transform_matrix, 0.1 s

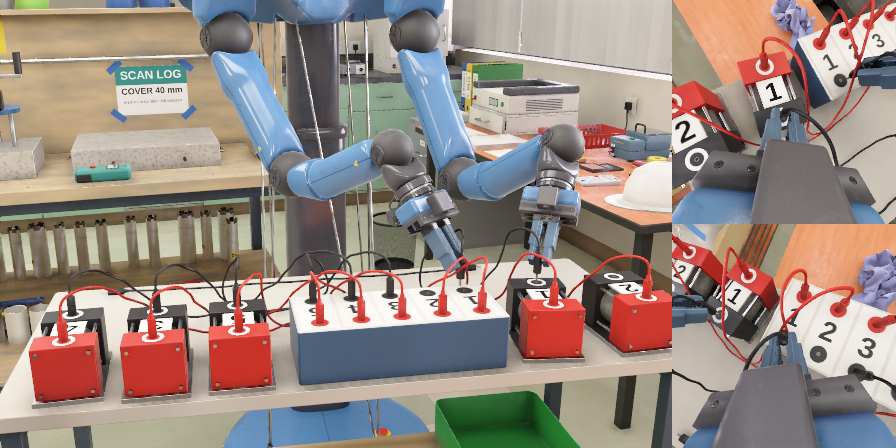R 675 139 976, 53 37 -76, 57 -82 0, 13. L 665 293 972, 52 -37 -77, -58 -82 0, 13. Base. Camera 1793 -228 1399, -95 14 -29, 15 99 -1
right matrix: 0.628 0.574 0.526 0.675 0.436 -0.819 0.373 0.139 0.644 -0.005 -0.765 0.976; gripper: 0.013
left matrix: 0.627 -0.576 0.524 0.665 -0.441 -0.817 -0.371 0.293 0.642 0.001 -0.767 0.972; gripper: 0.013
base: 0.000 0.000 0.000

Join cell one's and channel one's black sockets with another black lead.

right matrix: 0.628 0.574 0.526 0.676 0.436 -0.819 0.373 0.140 0.644 -0.005 -0.765 0.971; gripper: 0.000
left matrix: 0.626 -0.576 0.525 0.665 -0.442 -0.817 -0.370 0.293 0.642 0.000 -0.766 0.966; gripper: 0.000
